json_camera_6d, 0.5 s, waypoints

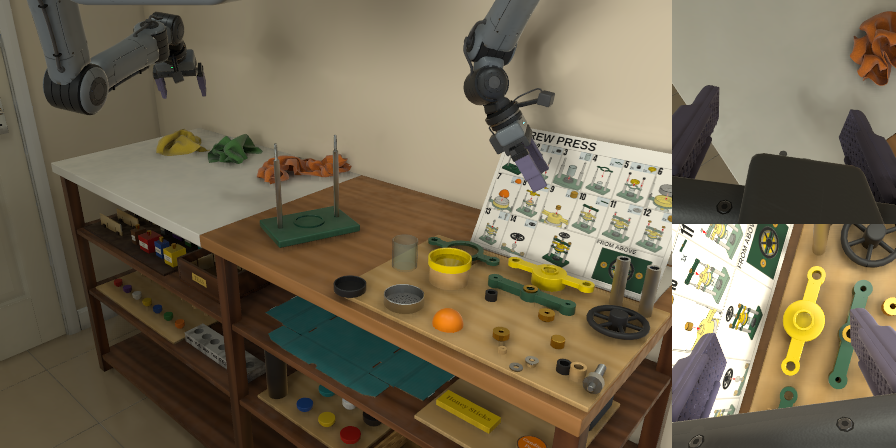R 404 -97 1225, 55 82 16, -33 38 -86, 94. L -408 -357 1650, -1 53 85, 100 -7 5, 94. Base. Camera 648, -2 -92 -40
{"right": {"position": [0.404, -0.097, 1.225], "rotation": [0.771, -0.419, -0.479, -0.327, 0.385, -0.863], "gripper": 0.094}, "left": {"position": [-0.408, -0.357, 1.650], "rotation": [-0.083, -0.843, 0.531, 0.997, -0.067, 0.049], "gripper": 0.094}, "base": [0.000, 0.000, 0.000]}

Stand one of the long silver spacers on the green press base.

{"right": {"position": [0.435, -0.109, 1.191], "rotation": [0.810, -0.467, -0.354, -0.166, 0.397, -0.903], "gripper": 0.094}, "left": {"position": [-0.408, -0.357, 1.650], "rotation": [-0.083, -0.843, 0.531, 0.997, -0.067, 0.049], "gripper": 0.094}, "base": [0.000, 0.000, 0.000]}
